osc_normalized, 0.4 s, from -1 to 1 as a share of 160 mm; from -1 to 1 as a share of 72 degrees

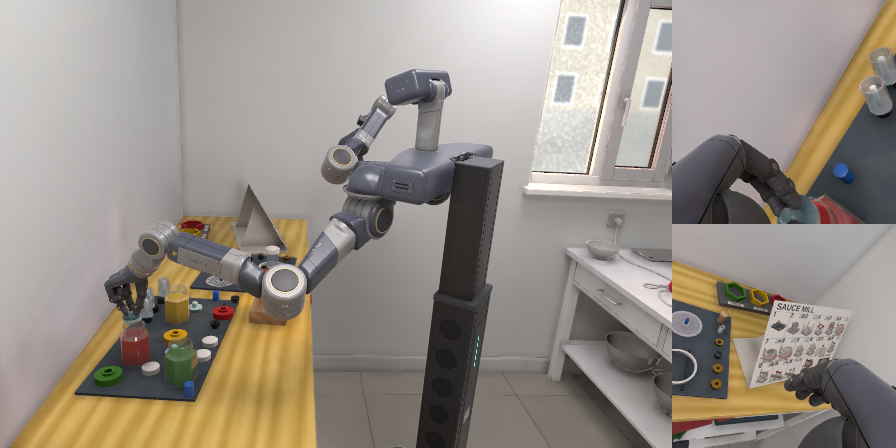R 416 -264 402, 0 0 -100, 100 0 0, 96, tips 15 -12 123, 21 106 124, 4 106 125, -13 107 122, -28 104 102. L 519 563 145, 0 0 -100, -100 -9 0, 8, tips 15 -35 124, 23 -56 125, 6 -59 125, -10 -42 56, -22 -42 51. Base. Camera -458 1273 739, 49 -82 -30, -85 -52 6

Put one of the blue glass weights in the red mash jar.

[0.002, -0.002, -0.001, 0.000, 0.000, 0.000, -1.00, 0.000, 0.000, 0.000, 0.000, 0.000, 0.000, 0.000, 0.000, 0.000, 0.000, 0.000, 0.000, 0.000, 0.000, 0.000, -0.012, -0.009, -0.032, 0.007, -0.011, -0.001, 1.00, 0.000, 0.000, 0.000, 0.000, 0.000, 0.000, 0.000, 0.000, 0.000, 0.001, -0.006, -0.006, 0.000, 0.000, 0.000, 0.000, 0.000, 0.000]
